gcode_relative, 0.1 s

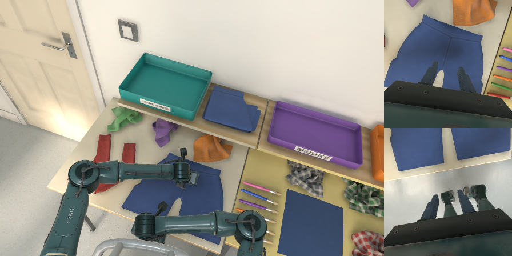R 318 85 153, 16 -1 -99, 0 -100 1, 46. L 567 43 153, 37 0 -93, 1 -100 1, 48. Base. Camera 69 -58 1167, 59 11 -80, 28 -96 7

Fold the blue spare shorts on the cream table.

T1 G91 G1 X-0.1 Y-0.1 Z-9.4
T2 G91 G1 X0.1 Y0.0 Z-10.0
